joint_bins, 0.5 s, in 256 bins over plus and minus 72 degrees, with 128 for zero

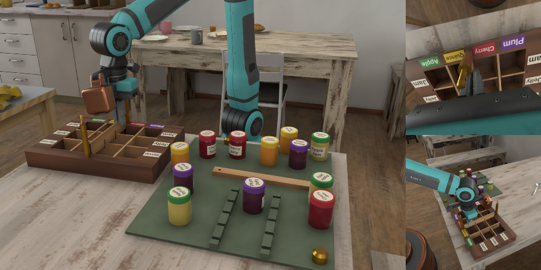R joints 17 1 112 1 66 -28, 622 -165 70, 1 1 -100, -19 98 1, 4. Camera 1388 471 467, -82 -40 -42, -44 90 -1

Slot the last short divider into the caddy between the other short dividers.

128 129 131 128 124 128 0
